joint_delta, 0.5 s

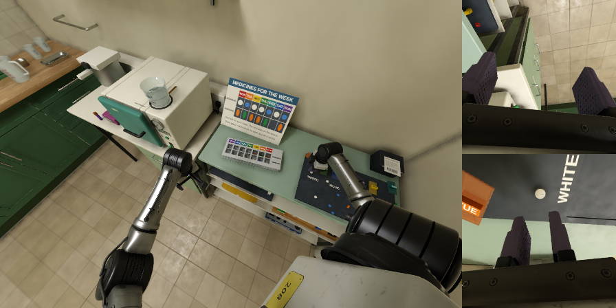R joints -29 29 40 97 40 -89 -67, 178 -616 950, 0 -1 -100, -61 79 -1, 26. L joints 51 -1 -64 74 45 -100 62, 512 -76 1077, 0 0 -100, 0 100 0, 94. Torso joints 582. Base. Camera 209 -45 1714, 37 -34 -87, -67 -74 0

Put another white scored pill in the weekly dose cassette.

R490494500457503543465500
